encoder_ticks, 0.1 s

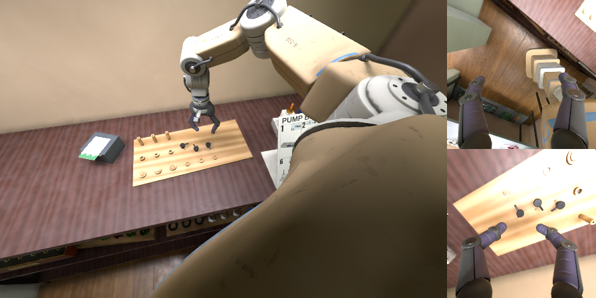R joints 97 35 -126 73 -60 14 100, 453 -371 937, -1 0 -100, 86 51 -1, 52, tips 0 -34 146, 0 34 147. L joints 155 29 -133 96 -84 52 -131, 355 312 1280, 0 0 -100, 0 -100 0, 126, tips 0 75 146, 0 -74 147. Torso joints 605. Base. Head -48 53. Camera 66 -55 1465, 40 -44 -80, -74 -67 0
3151,2444,613,2875,1360,2212,3181,52,0,-34,146,0,34,147,3809,2373,538,3144,1092,2641,556,126,0,75,146,0,-74,147,605,0,0,2048,1501,2655

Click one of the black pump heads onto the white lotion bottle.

3066,2341,622,2745,1396,2227,3067,52,0,-35,146,0,34,147,3809,2374,538,3145,1093,2641,557,126,0,75,146,0,-74,147,605,0,0,2048,1501,2654
